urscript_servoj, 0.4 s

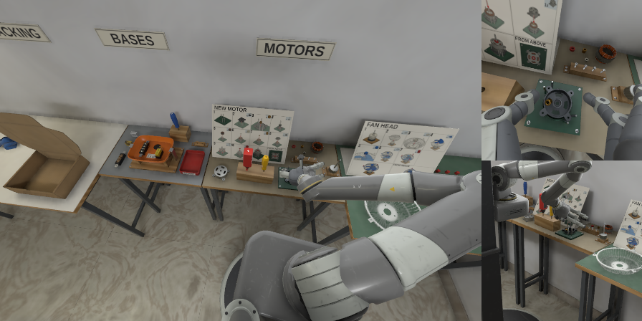R joints 58 70 53 143 34 -65 30, 543 32 99, 69 11 -72, 25 -96 10, 83, tips 0 -54 176, 30 124 157, 0 52 178, -30 125 157. Torso joints 852. Base. Camera 9 175 909, 54 14 -83, 26 -97 0
servoj([1.0051, 1.2270, 0.9295, 2.4909, 0.5942, -1.1296, 0.5190])
rq_move(117)
set_thumb([0.000, -0.054, 0.176])
set_index([0.030, 0.124, 0.157])
set_middle([0.000, 0.052, 0.178])
set_ring([-0.030, 0.125, 0.157])
set_torso([0.852])
set_base([0.000, 0.000, 0.0000])

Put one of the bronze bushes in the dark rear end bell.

servoj([1.0624, 1.4646, 0.8442, 2.4994, 0.3629, -1.4086, 0.6898])
rq_move(115)
set_thumb([0.000, -0.055, 0.176])
set_index([0.030, 0.124, 0.158])
